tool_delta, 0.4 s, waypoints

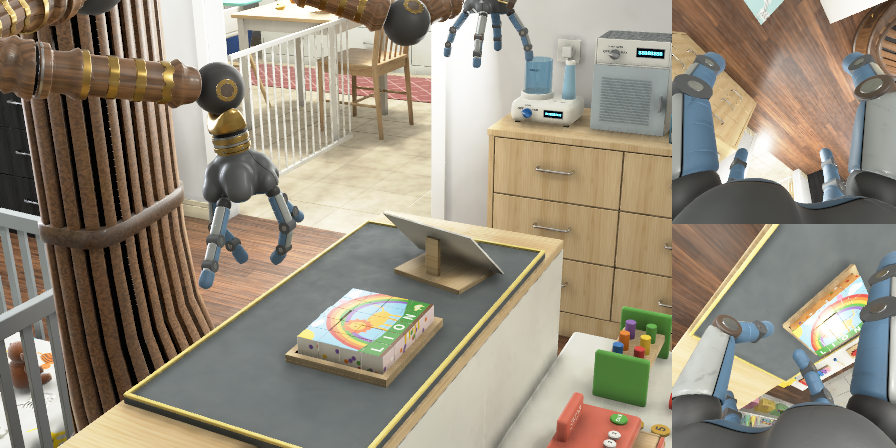R -153 615 1416, 15 99 -5, 87 -16 -46, 47, tips 0 -33 179, 140 0 163, 0 34 179, -146 0 158. L 383 511 2456, 0 100 0, -39 0 -92, 195, tips 0 110 179, 110 0 179, 0 -110 179, -110 0 179. Base. Camera 801, -1 37 93, 100 4 0

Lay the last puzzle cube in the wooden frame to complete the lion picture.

R502437485518496500499t500501500i506500494m500500500r501500501 L500500500500500500500 B500500500
